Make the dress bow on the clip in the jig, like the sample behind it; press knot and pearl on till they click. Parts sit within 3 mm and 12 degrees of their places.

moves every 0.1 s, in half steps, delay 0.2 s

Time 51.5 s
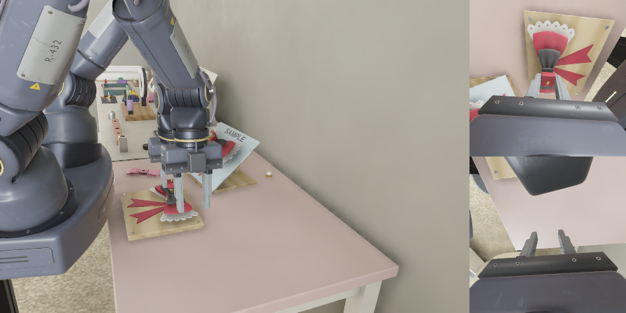C521 R481586398505599487592500538043e460477350 L461598448494599513407500462027e443477481

hold
hold
L500500504
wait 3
L498500500
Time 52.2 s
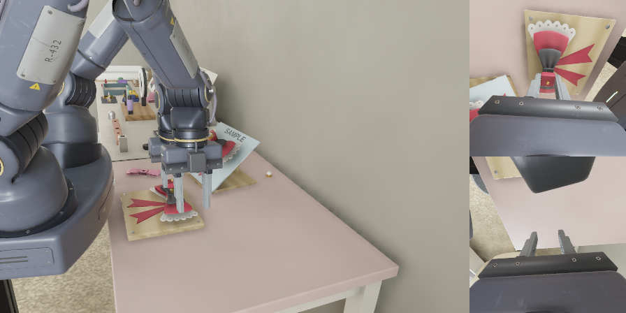C521 R481586398505599487592500538043e460477350 L461598448494599513407500462027e443477481

L496502502
L496504504
L496508502
L498510502
L498508500
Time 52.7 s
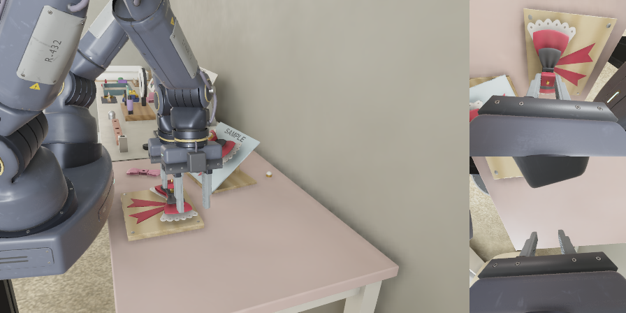C521 R481586398505599487592500538043e460477350 L461599449495599513407500462027e443477481

L498508500
L498510500
L498510500
L498508500
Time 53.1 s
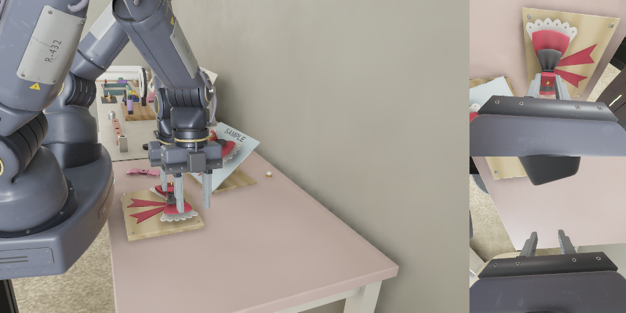C521 R481586398505599487592500538043e460477350 L461601449494599513407500462027e444478480

L498508500
L498512502
L498512502
hold
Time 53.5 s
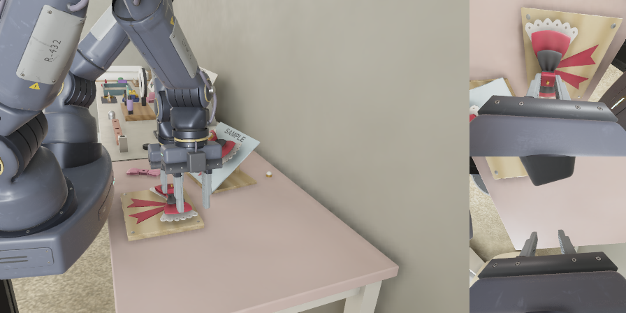C521 R481586398505599487592500538043e460477350 L461602448495599513407500462027e445479480

L498508502
L498504502
L498500502
L498494502
L498492502
hold
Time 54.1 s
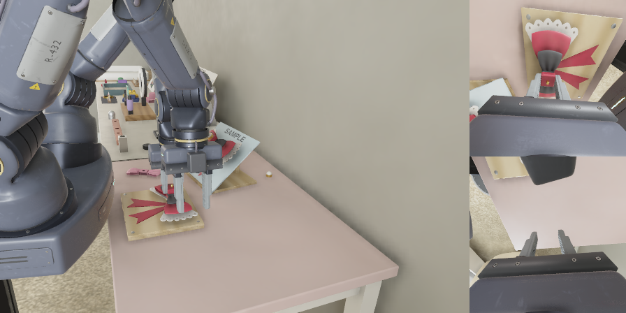C521 R481586398505599487592500538043e460477350 L461602449495599513407500462027e445479480

hold
hold
L498502500
L498504500500500500515
hold
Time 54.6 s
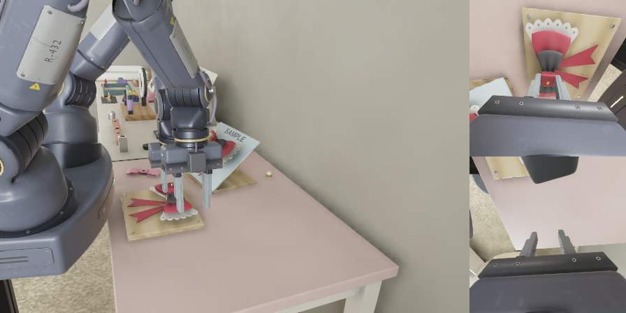C521 R481586398505599487592500538043e460477350 L461601449495599513407500462027e445478480

hold
hold
hold
hold
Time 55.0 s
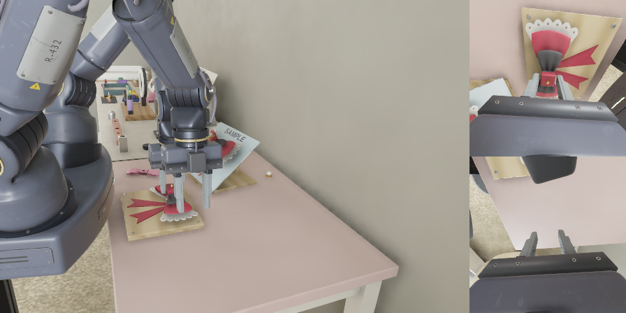C521 R481586398505599487592500538043e460477350 L461602449495599513407500462042e445479480

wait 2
L498470500
L500438502
L503416506498500498500
L511408511
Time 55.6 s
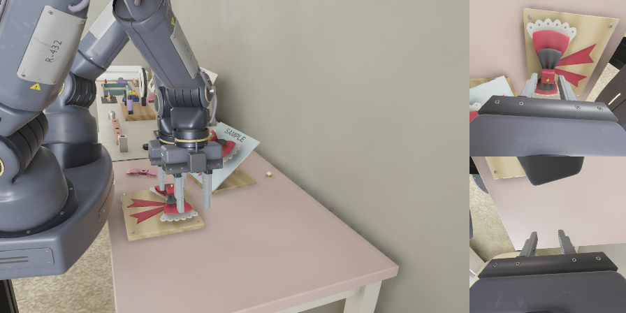C521 R481586398505599487592500538043e460477350 L461598449495599513407500462042e444477481

L524406523496500500500
L537416534
L551436547498500500500
L563456557498500500500
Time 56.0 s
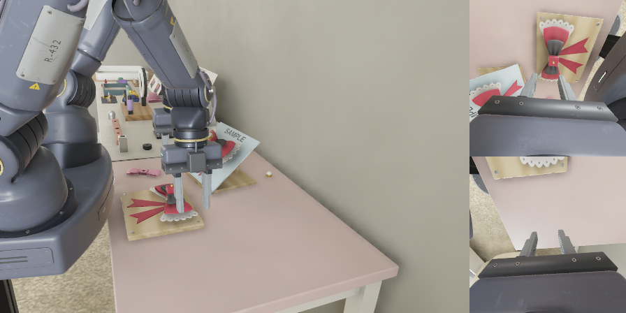C521 R481586398505599487592500538043e460477350 L465578452496599511407500462042e429470489

L570476563498500500500
L572492566498500498500
L575498568498500498500
L575498568498500498500
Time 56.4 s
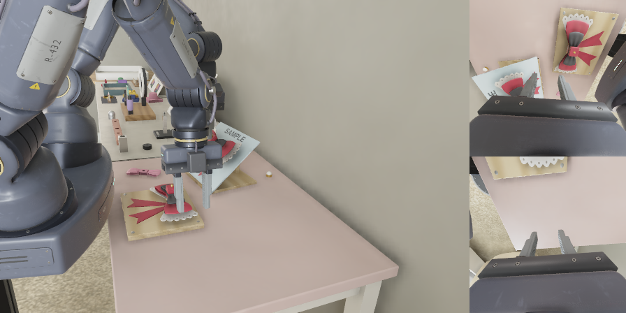C521 R481586398505599487592500538043e460477350 L479570464496600509407499462042e425470496

L576500566498500498500
L574500566498500498500
L575500568498500498500
L573500568498500498500
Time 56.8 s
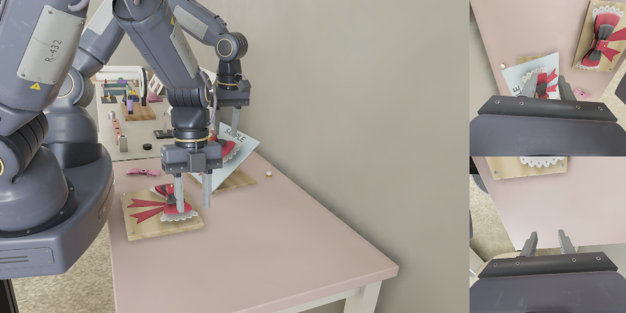C521 R481586398505599487592500538043e460477350 L496570479497600507407499462042e432475500

L574498566498500498500
L574500564498500498500
L572512564498500498500
L568528559498500496500
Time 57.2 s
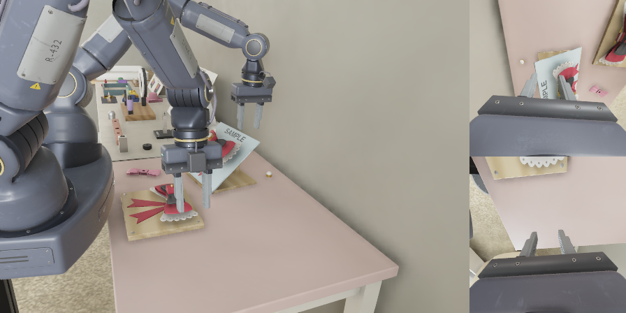C521 R481586399505599487592500538043e460477350 L513570494497600505407499462042e440483503

L557552552498500496500
L548572543498500498500
L535586530498500498500
L522590518498500498500
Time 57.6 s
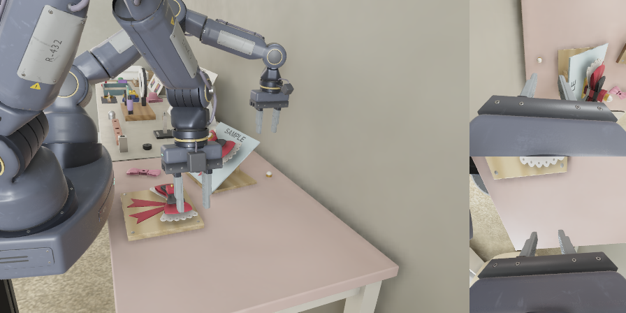C521 R481586399505599487592500538043e460477350 L527579507498600503407500462042e451496506

L513590511498500498500e523562514
L508582505498500498500
L502564500498500498500
L500542498
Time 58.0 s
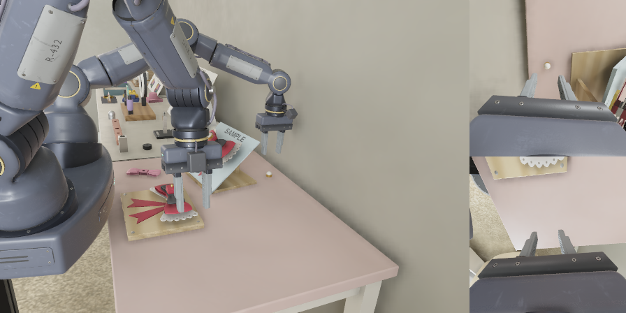C521 R481586399505599487592500538043e460477350 L532598511499600501407499463042e458510508

L498520500
L498504500
hold
hold
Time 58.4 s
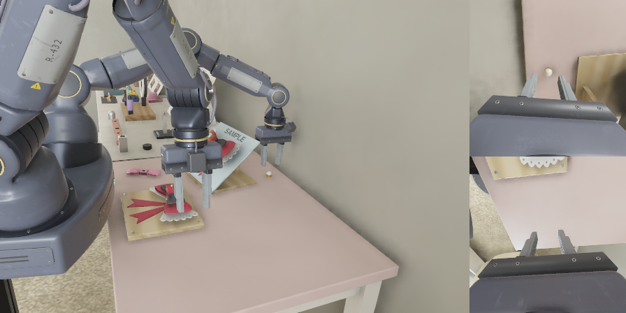C521 R481586399505599487592500538043e460477350 L532606511500600500407500463042e460516509

hold
hold
hold
L498498498
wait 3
L496516500
L496536500
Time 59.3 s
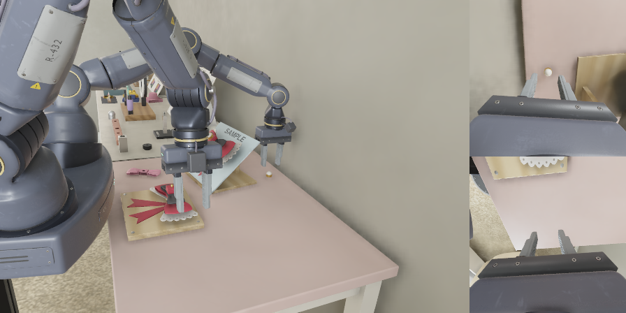C521 R481586399505599487592500538043e460477350 L532606511500600500407500463042e460516509

L496540500
L496532500
L496522500
L498514500
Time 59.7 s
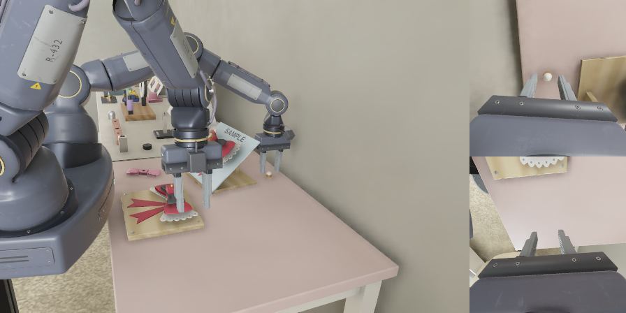C521 R481586399505599487592500538043e460477350 L532613511500600500407500463042e461519509

hold
L498500500
L498500500500500500460
L498498500500498500460
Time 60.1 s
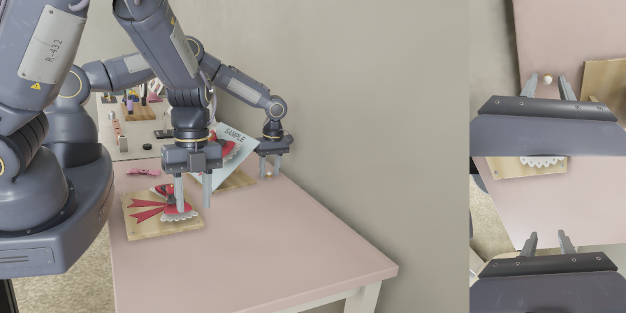C521 R481586399505599487592500538043e460477350 L531616511500600500407500463042e462521509

L498498498500500500460
L498498498
L498498498500500498473
L498498500
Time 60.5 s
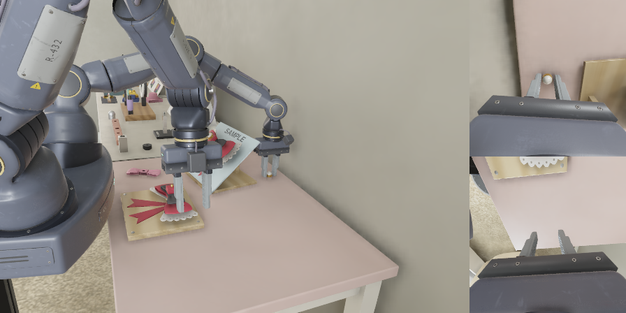C521 R481586399505599487592500538043e460477350 L531616511500600500407500463020e462521509

L498492500
L498466500
L498434500
L496408498
